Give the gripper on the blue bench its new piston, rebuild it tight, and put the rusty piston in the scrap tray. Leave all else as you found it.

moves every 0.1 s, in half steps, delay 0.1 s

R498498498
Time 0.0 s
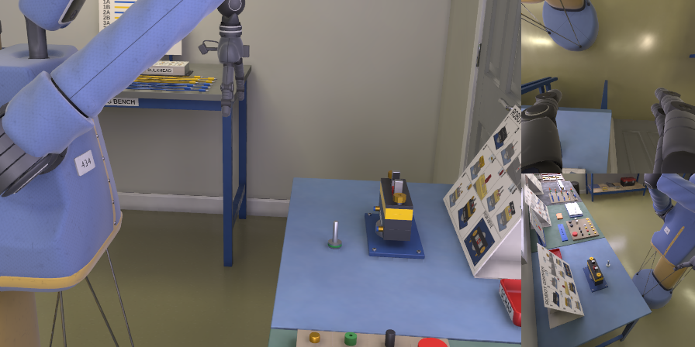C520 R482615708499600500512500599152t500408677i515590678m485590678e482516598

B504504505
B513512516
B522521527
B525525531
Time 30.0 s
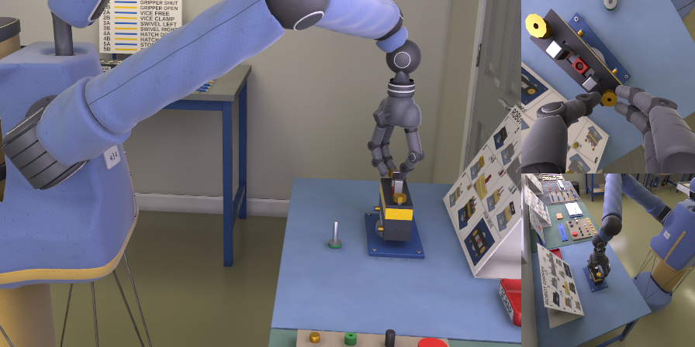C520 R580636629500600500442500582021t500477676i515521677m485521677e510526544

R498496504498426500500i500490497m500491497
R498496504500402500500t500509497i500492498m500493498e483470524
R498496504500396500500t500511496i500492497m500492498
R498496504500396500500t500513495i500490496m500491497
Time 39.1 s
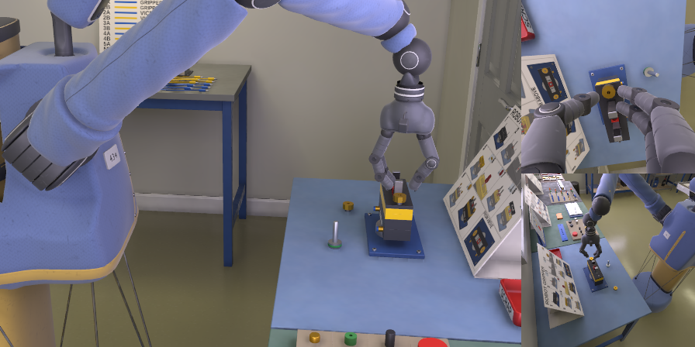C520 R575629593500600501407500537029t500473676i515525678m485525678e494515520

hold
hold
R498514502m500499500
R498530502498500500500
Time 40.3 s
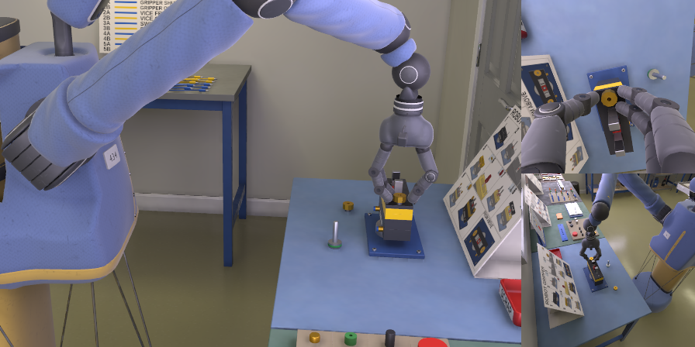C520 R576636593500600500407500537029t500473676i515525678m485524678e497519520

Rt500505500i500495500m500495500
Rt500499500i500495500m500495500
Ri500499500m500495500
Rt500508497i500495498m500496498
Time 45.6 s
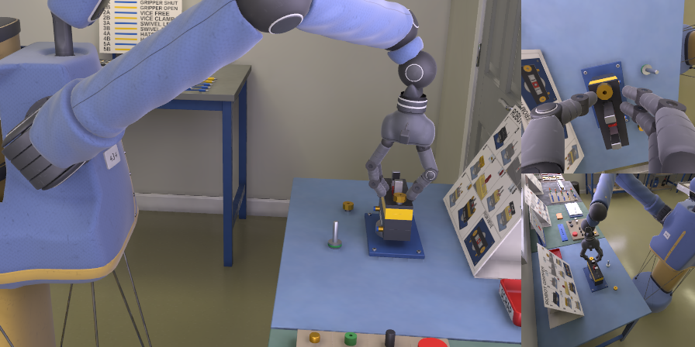C520 R574636593493600503407493537039t500471676i515533678m485533678e498525515

R437496491
R450498520
R485498526
R514498519e513500523
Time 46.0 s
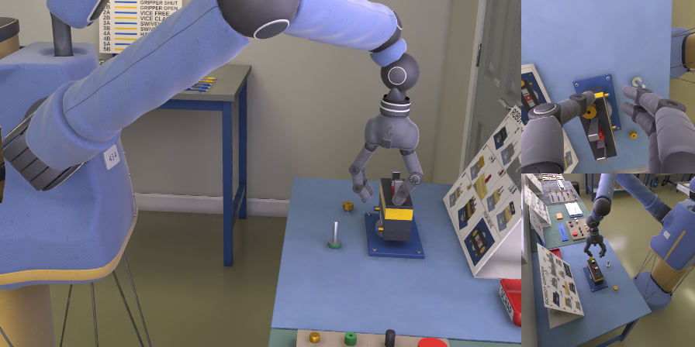C520 R564635590494600503407493537044t500466677i515533678m485533678e495524509

R525498511e515500522
R526498517t500498500e517504522
R521498526e517506524
R514498537
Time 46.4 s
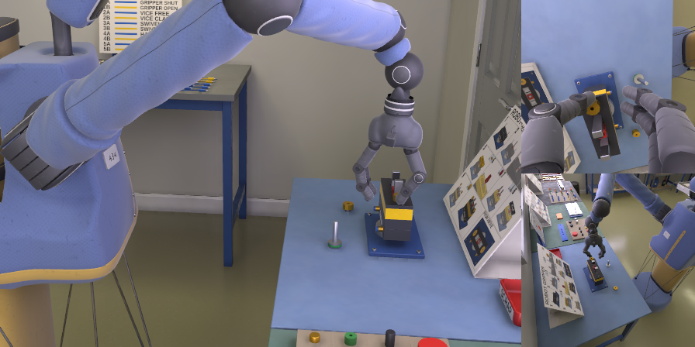C520 R569635592494600502408493538047t500463677i515533678m485533678e498524514

R504498538
R502496534t500509499
R506496532t500512499
R514496515t500513498
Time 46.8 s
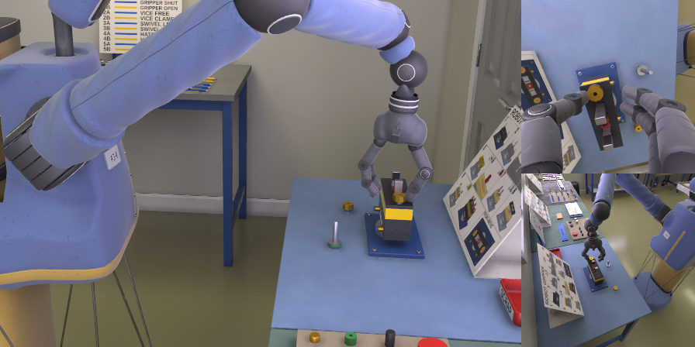C520 R571635598494600502407493537053t500457677i515533678m485533678e500524518

R526498481t500511498
R517498452t500506499
R481498438t500501500e476500450
R450496451t500496501e467496441
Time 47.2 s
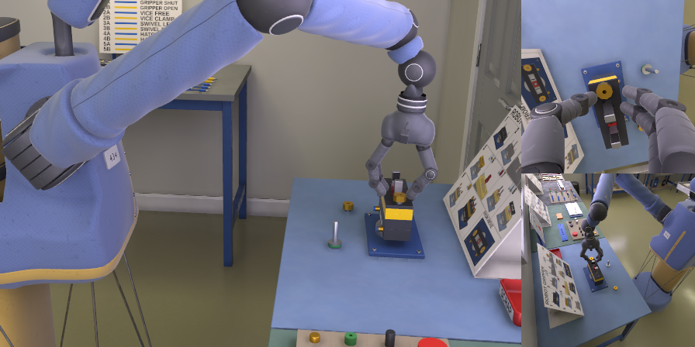C520 R574636593493600503407493537039t500471675i515533678m485533678e498525515

R434496489t500495501e475498459
R450498520e492500487
R485498526t500498500
R514498519
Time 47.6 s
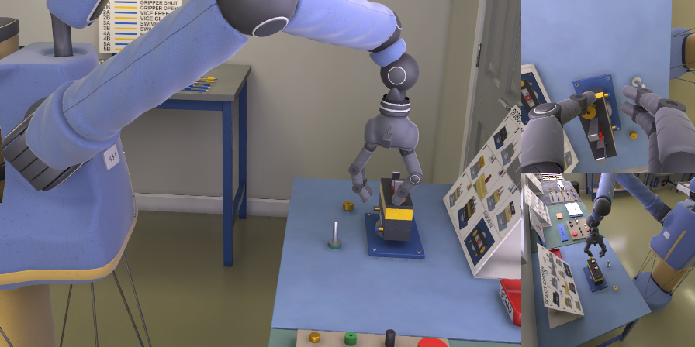C520 R564635591494600503407494537044t500467676i515533678m485533678e495523510

R525498511
R528496517t500496501
R523498526t500496501
R514496535
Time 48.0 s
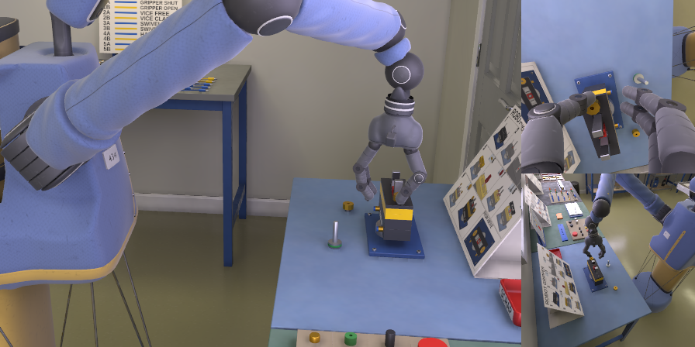C520 R568635591493600502408493538045t500465676i515533678m485533678e497524513

R502498536t500504499
R500496534t500509499
R506496532t500512499
R516496514t500513498
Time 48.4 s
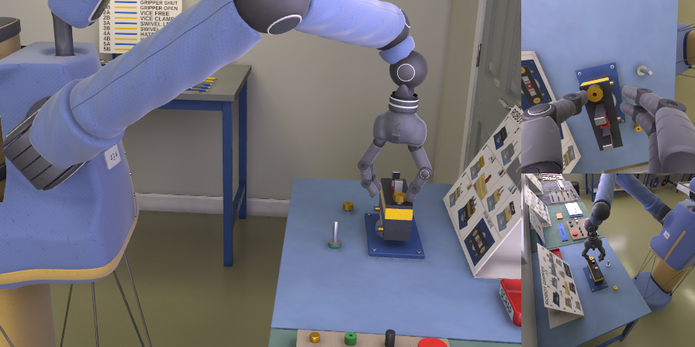C520 R571635598494600502407493537054t500456678i515533678m485533678e500524518

R526498481t500511498
R516498450t500506499e494504479
R481498438t500499500e474500451
R450496453t500496501e469498443
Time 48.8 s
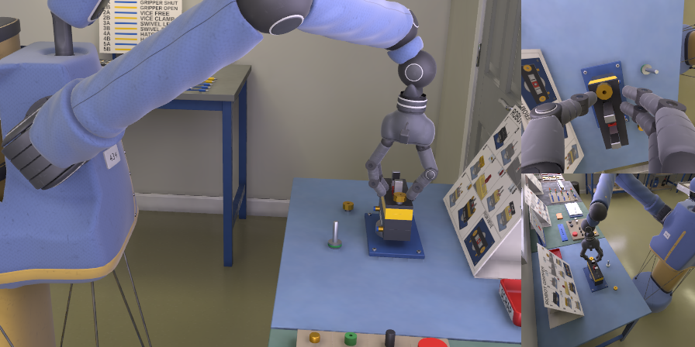C520 R574635593493600503407493537040t500471676i515533678m485533678e498524515

R437496491e477498458
R450496520
R485498524t500498500
R514498519t500499500
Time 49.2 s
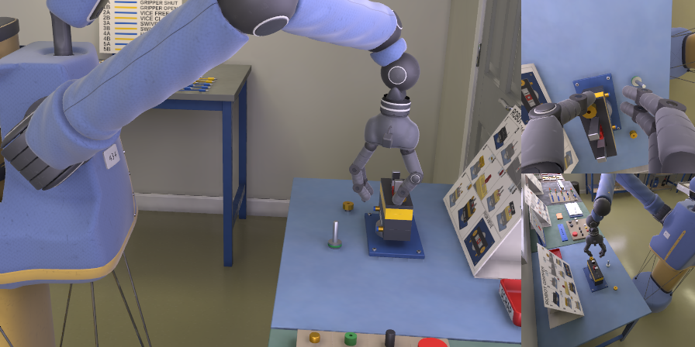C520 R564635591494600503407494537044t500467677i515533678m485533678e495523510

R525498511
R528498517t500496501
R521498526
R512498535
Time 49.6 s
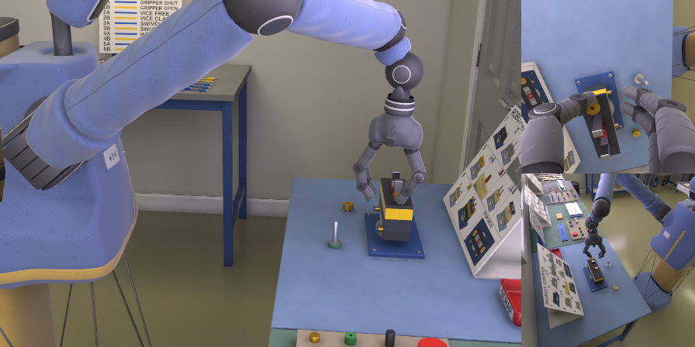C520 R568635591493600502408493538045t500465676i515533678m485533678e497524513

R502498536
R502498532t500508499
R506498532t500512498
R513496511t500513498
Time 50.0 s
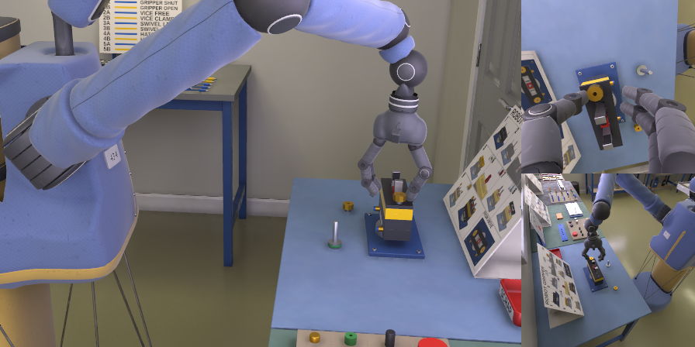C520 R571635598494600502407493537054t500457678i515533678m485533678e500524518

R522496467t500510498e499504494
R522498445t500506499e492504481
R510498465t500503499
Rt500498500
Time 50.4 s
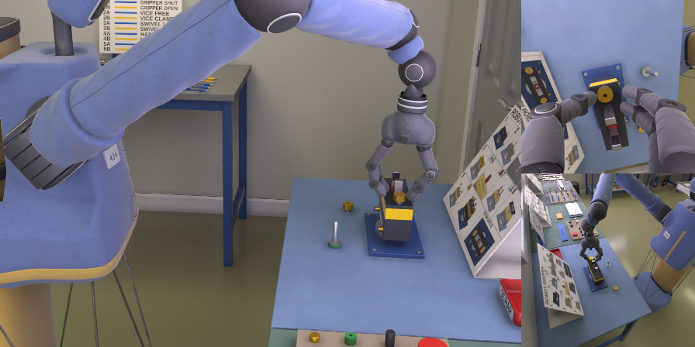C520 R575635592493600503407493537040t500470676i515533678m485533678e499524517

Rt500495501
R498496504
hold
hold
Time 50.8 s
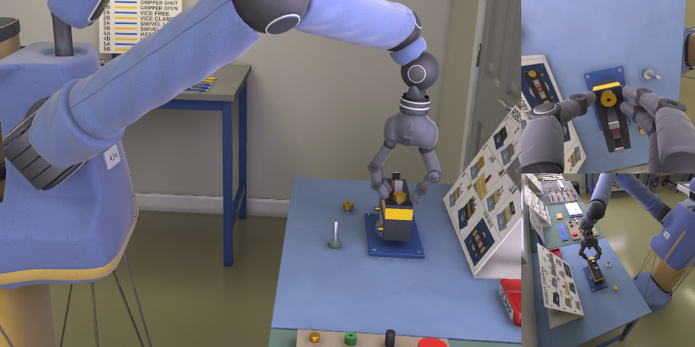C520 R575635592493600503407493537044t500466676i515533678m485533678e499524517

R500496500
R500496500
hold
hold
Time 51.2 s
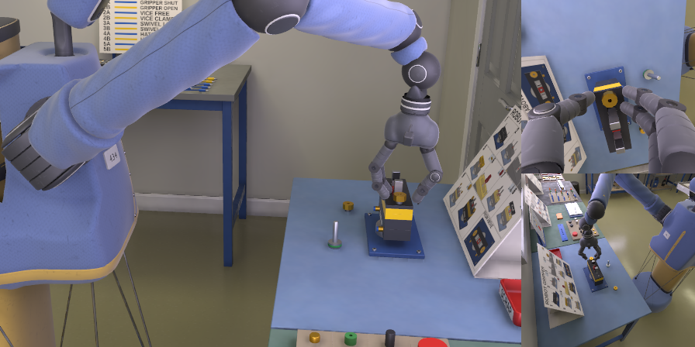C520 R576635592493600503407493537044t500466676i515533678m485533678e499524517

R476498485
R454498471
R440496487
R443496515
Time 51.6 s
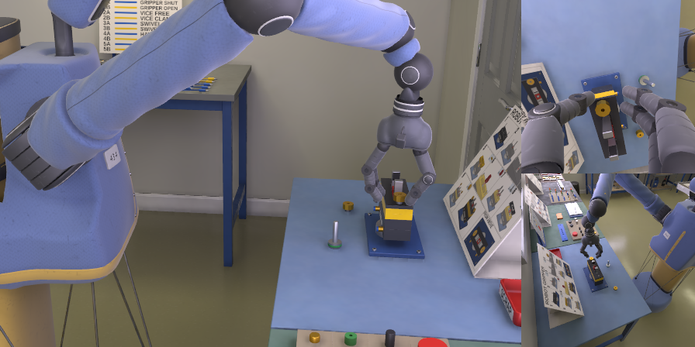C520 R570635588494600503407493537044t500466676i515533678m485533678e496524512

R469498526
R502500520
R521500512e515502522
R528498513e515502522
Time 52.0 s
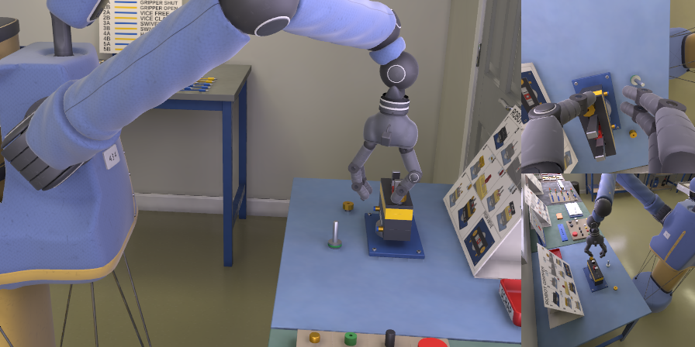C520 R565635591494600502408493538042t500468676i515533678m485533678e495524510

R525498521t500497501e517504524
R518498532
R508498537
R500498536t500507499
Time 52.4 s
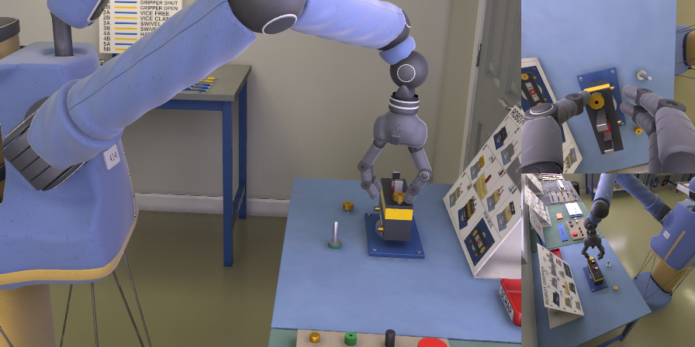C520 R571635595493600502408493538053t500457678i515533678m485533678e499524517

R504496532t500510498
R511496525t500512498
R521498494t500512498
R524498461t500508499
